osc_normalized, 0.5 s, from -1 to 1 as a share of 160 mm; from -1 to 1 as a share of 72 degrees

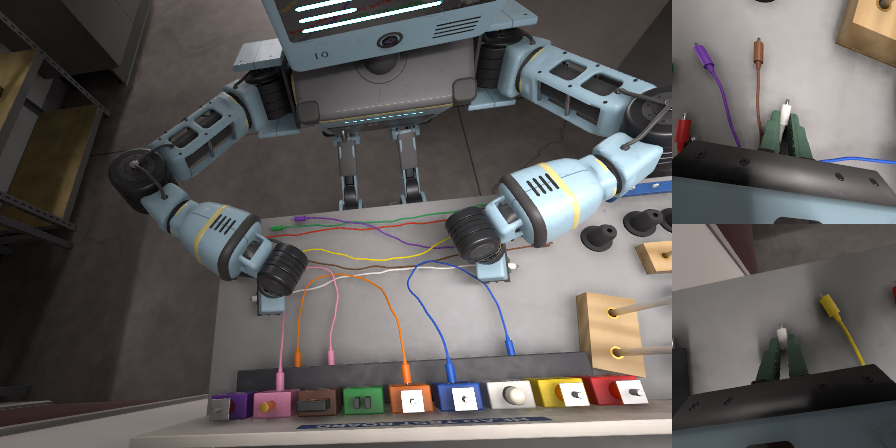R 518 -313 15, 3 -50 -87, -100 -6 0, 12. L 492 225 16, 6 51 -86, 99 -13 -1, 12. Base. Camera 676 -50 734, -41 -10 -91, 5 99 -14

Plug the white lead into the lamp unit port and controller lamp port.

[-0.280, 0.113, 0.405, 0.036, -0.033, 0.221, 0.99, -0.097, -0.040, 0.229, -0.002, 0.008, -0.217, 1.00, 0.000, 0.000, 0.000]
